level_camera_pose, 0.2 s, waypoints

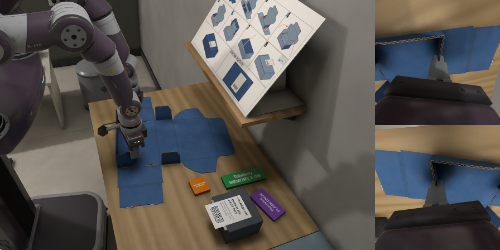R -143 794 671, 0 100 0, -46 0 89, 2. L -175 791 863, -1 100 0, 14 0 99, 2. Base. Camera 846, 4 69 72, 100 -5 0
R464698418500600500454500589002 L456698466499600500514500599002 B500500500

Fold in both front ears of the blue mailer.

R460699423501600501423500563000 L454699460500600500552500585000
